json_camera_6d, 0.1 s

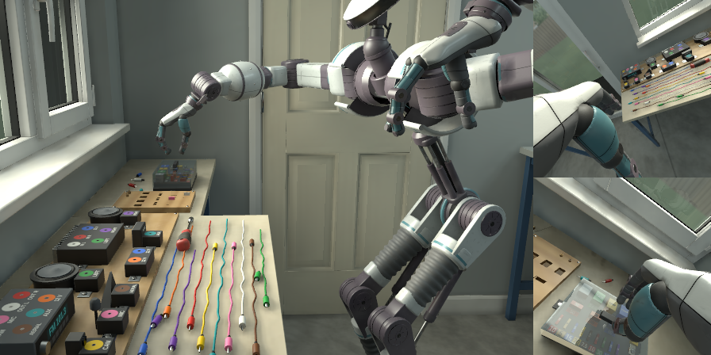R -330 -102 1833, -1 97 24, -100 0 -4, 28, tips 21 34 153, 30 82 155, 5 82 155. L 274 -93 842, 0 97 25, 96 -7 28, 119, tips 22 14 152, 30 -130 154, 6 -130 154. Base. Camera 487, 0 -97 -25
{"right": {"position": [-0.330, -0.102, 1.833], "rotation": [0.035, 0.239, -0.970, -0.999, 0.000, -0.036], "gripper": 0.028, "thumb": [0.021, 0.034, 0.153], "index": [0.030, 0.082, 0.155], "middle": [0.005, 0.082, 0.155]}, "left": {"position": [0.274, -0.093, 0.842], "rotation": [-0.291, -0.242, 0.926, 0.957, -0.070, 0.283], "gripper": 0.119, "thumb": [0.022, 0.014, 0.152], "index": [0.030, -0.130, 0.154], "middle": [0.006, -0.130, 0.154]}, "base": [0.000, 0.000, 0.000]}

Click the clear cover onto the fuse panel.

{"right": {"position": [-0.321, -0.138, 1.827], "rotation": [0.035, 0.240, -0.970, -0.999, 0.000, -0.036], "gripper": 0.042, "thumb": [0.021, 0.026, 0.153], "index": [0.030, 0.091, 0.155], "middle": [0.005, 0.091, 0.155]}, "left": {"position": [0.274, -0.093, 0.842], "rotation": [-0.291, -0.242, 0.926, 0.957, -0.070, 0.283], "gripper": 0.119, "thumb": [0.022, 0.014, 0.152], "index": [0.030, -0.130, 0.154], "middle": [0.006, -0.130, 0.154]}, "base": [0.000, 0.000, 0.000]}
